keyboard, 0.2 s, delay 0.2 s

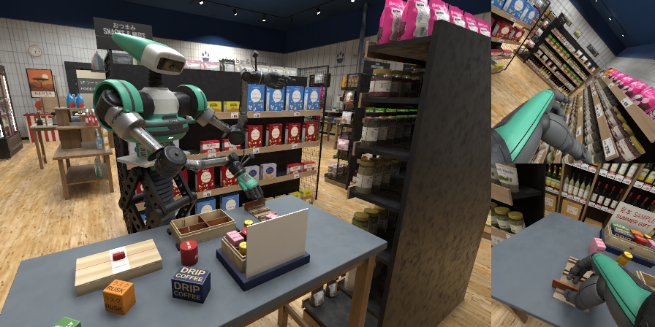R 64 465 1100, 34 93 14, 51 -5 -86, 17, tips 15 31 124, 24 63 125, 6 63 125, -10 40 66, -21 39 60. L 220 -87 1305, 88 13 -46, -45 -5 -89, 72, tips 15 12 123, 15 -106 124, 6 -43 74, -10 -40 66, -21 -39 60. Base. Camera 518, 0 26 97, 100 -1 0

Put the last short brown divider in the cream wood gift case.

R> f1 x1 L> x1
